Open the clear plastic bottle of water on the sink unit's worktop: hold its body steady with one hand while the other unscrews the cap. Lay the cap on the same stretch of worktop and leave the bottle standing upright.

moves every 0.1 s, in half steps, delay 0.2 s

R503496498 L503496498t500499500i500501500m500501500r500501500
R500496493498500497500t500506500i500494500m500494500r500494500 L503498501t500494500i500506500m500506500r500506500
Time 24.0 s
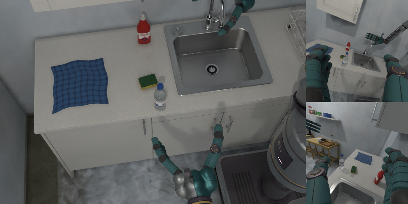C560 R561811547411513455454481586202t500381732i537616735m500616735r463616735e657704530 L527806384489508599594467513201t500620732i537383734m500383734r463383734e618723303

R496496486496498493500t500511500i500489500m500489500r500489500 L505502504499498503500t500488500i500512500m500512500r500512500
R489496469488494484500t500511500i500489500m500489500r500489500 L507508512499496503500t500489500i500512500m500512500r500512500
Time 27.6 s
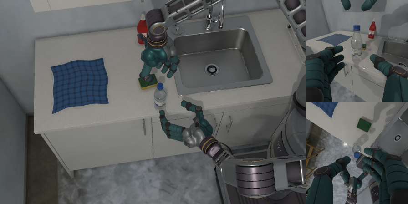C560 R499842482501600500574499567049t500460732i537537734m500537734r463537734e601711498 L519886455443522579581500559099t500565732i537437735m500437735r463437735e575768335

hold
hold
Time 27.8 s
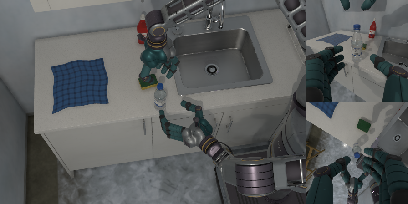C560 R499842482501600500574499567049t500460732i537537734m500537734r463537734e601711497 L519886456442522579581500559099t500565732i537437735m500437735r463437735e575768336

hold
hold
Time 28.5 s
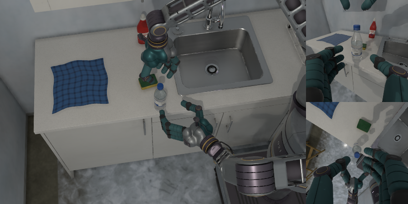C560 R499842482500600500574500567049t500460732i537537734m500537734r463537734e602711497 L520885455442522578580500560099t500565732i537437735m500437735r463437735e575767336

R501506497 L493502509t500498500i500502500m500502500r500502500
R501516497 L485506521t500492500i500508500m500508500r500508500
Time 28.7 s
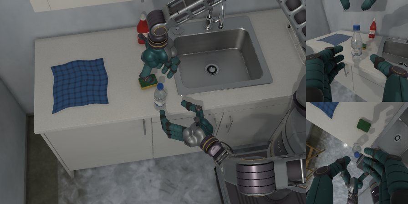C560 R499842482500600500574500567049t500460732i537537734m500537734r463537734e602711497 L520885455442522578580500560099t500565732i537437735m500437735r463437735e575767336

R502534499 L469514542t500494500i500505500m500505500r500505500
R502548499 L455520557t500493499
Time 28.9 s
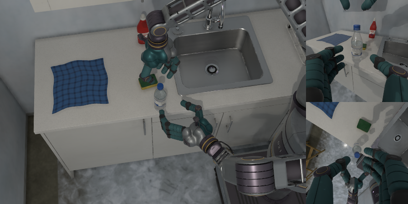C560 R499844482500600500574500567049t500460732i537537734m500537734r463537734e601711497 L518886458442522579581500559096t500564732i537439735m500439735r463439735e574769337

R502554499e474526506 L453522565t500499500i500502500m500502500r500502500
R501550497t500503500i500497500m500497500r500498500 L455518562t500495500i500505500m500505500r500505500
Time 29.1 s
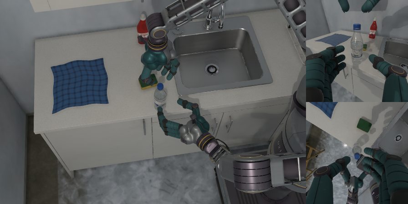C560 R499847482500600500574500567049t500460732i537537734m500537734r463537734e600712497 L515888461442522579581500559089t500560732i537442735m500442735r463442735e573770339

R503538498t500503499i500499500m500499500r500499500 L463512548
R505526497t500511497i500495499m500495499r500495499 L473506537t500495500i500505500m500505500r500505500e491524528
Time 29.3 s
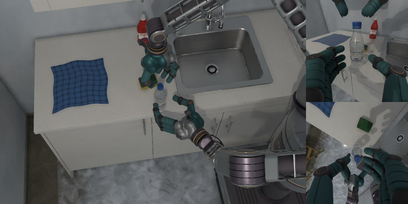C560 R499855482501600500574499567049t500460732i537537734m500537734r463537734e597715498 L508891470442521579581500559086t500558732i537444735m500444735r463444735e571776347

R505516497t500503500i500497500m500497500r500496500 L484502524t500495500i500505500m500505500r500505500e495516515
R503510498t500508498i500496499m500496499r500496499 L492500514t500495500i500505500m500505500r500505500e497510514
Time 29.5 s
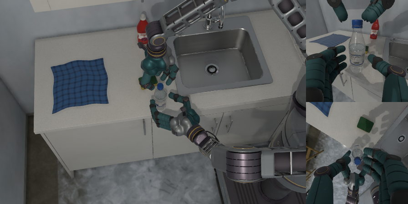C560 R499857482501600500574499567046t500462732i537536734m500536734r463536734e596716498 L505892473442522579581500559081t500556732i537446735m500446735r463446735e570777349

Rt500498502i500499501m500499501r500500501 Lt500493499i500504499m500504499r500504499
Rt500505499i500498500m500498500r500498500 Lt500498500i500502500m500502500r500502500
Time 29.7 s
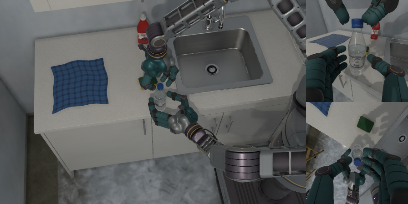C560 R499859482500600500574500567039t500466731i537533734m500533734r463533734e595716498 L504893476442522579581500559076t500553732i537449735m500449735r463449735e569779350

Rt500497502i500500501m500500501r500500501 L503496498t500494499i500504499m500504499r500504499
Lt500498500i500502500m500502500r500502500
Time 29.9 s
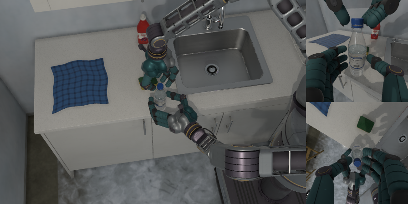C560 R499860482500600500574500567037t500467731i537533734m500533734r463533734e595717498 L503893476442522579581500559069t500549731i537452734m500452734r463452734e569779352

Rt500496501 L502496499t500493500i500508500m500508500r500508500
Lt500489500i500511500m500511500r500511500
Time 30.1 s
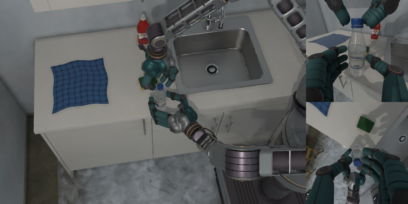C560 R499860482500600500574500567036t500468731i537532735m500532735r463532735e595717498 L504893476442522578580500559067t500548731i537453734m500453734r463453734e569779352

Lt500499500i500511500m500511500r500511500
R503496498 Li500499500m500501500r500499500
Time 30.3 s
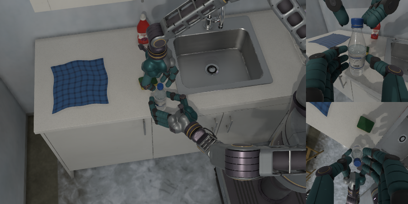C560 R499860482500600500574500567039t500465732i537533735m500533735r463533735e595717498 L503893477442522578580500559060t500545732i537458734m500457735r463458734e569779352

Lt500490498i500502499m500503499r500502499
Lt500478494i500506498m500506498r500505498
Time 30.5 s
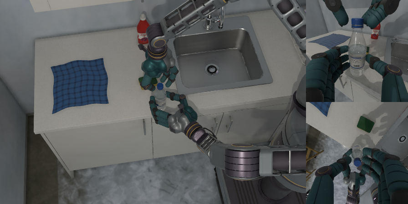C560 R499860482500600500574500567040t500465732i537533735m500533735r463533735e595717498 L503893476442522578580500560059t500547732i537460735m500459735r463460735e569779352

Lt500471492i500512497m500512497r500512497
Lt500474492i500513497r500513497
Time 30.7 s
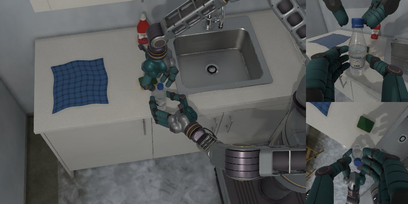C560 R499860482500600500574500567040t500464732i537533735m500533735r463533735e595717498 L503893477442522578580500559058t500545732i537459734m500458735r463459734e569779352

Li500514496m500515496r500514496
hold
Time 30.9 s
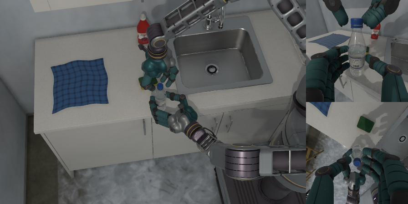C560 R499860482500600500574500567040t500464732i537533735m500533735r463533735e595717498 L504893477442522578580500559057t500543731i537459734m500458735r463459734e569779352

hold
R503500498t500506500i500494500m500494500r500494500
